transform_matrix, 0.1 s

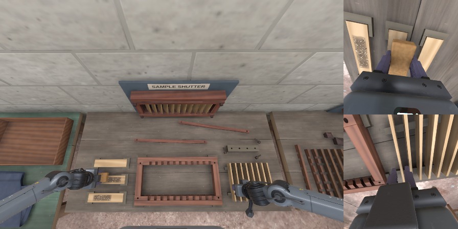R 119 -356 89, 0 0 -100, 0 -100 0, 23. L 170 427 42, 0 0 -100, 100 0 0, 50. Base. Head 0 69. Camera 216 0 943, 36 0 -93, 0 -100 0
right matrix: 1.000 0.002 -0.002 0.119 0.002 -1.000 -0.004 -0.356 -0.002 0.004 -1.000 0.089; gripper: 0.023
left matrix: -0.003 1.000 0.001 0.170 1.000 0.003 0.002 0.427 0.002 0.001 -1.000 0.042; gripper: 0.050
base: 0.000 0.000 0.000
head: -0.002 1.200

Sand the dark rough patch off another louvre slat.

right matrix: 1.000 0.002 -0.001 0.119 0.002 -1.000 -0.004 -0.356 -0.001 0.004 -1.000 0.089
left matrix: -0.002 1.000 0.002 0.154 1.000 0.002 0.001 0.423 0.001 0.002 -1.000 0.033; gripper: 0.041
